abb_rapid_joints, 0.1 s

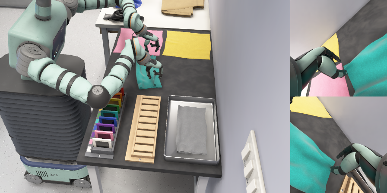R joints 84 42 -58 103 77 -101 96, 586 -42 53, 0 0 -100, 99 17 0, 19, tips 13 17 104, 13 62 106, 6 37 62. L joints 80 59 -59 118 86 -117 128, 554 164 53, 0 0 -100, -96 -29 0, 19, tips 13 -18 104, 13 -61 105, 6 -36 62. Torso joints 138. Base. Camera 659 -1122 973, -8 71 -70, 99 11 0
T_ROB_R: MoveAbsJ [84.1,41.9,-58.1,103.3,77.2,-101.0,96.5], vmax, fine, tool0;
T_ROB_R: g_MoveTo 19.4;
T_ROB_R: Set_thumb [12.8,17.3,104.3];
T_ROB_R: Set_index [12.7,61.9,105.6];
T_ROB_R: Set_middle [5.6,36.8,62.0];
T_ROB_L: MoveAbsJ [80.4,58.7,-58.8,118.0,86.2,-116.8,127.7], vmax, fine, tool0;
T_ROB_L: g_MoveTo 18.5;
T_ROB_L: Set_thumb [12.8,-17.5,104.5];
T_ROB_L: Set_index [12.8,-61.2,105.3];
T_ROB_L: Set_middle [5.6,-36.1,62.2];
Set_torso [137.9];
Set_base [0.0,0.0,0.0];

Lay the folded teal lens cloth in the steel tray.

T_ROB_R: MoveAbsJ [83.9,42.2,-58.1,103.8,77.2,-101.1,96.8], vmax, fine, tool0;
T_ROB_R: g_MoveTo 19.7;
T_ROB_R: Set_thumb [13.0,17.1,104.2];
T_ROB_R: Set_index [13.0,62.1,105.3];
T_ROB_R: Set_middle [5.6,36.7,61.3];
T_ROB_L: MoveAbsJ [80.3,58.9,-58.9,118.8,85.9,-117.0,128.3], vmax, fine, tool0;
T_ROB_L: g_MoveTo 18.7;
T_ROB_L: Set_thumb [12.9,-17.7,104.3];
T_ROB_L: Set_middle [5.6,-36.3,61.9];
Set_base [0.0,0.1,0.0];
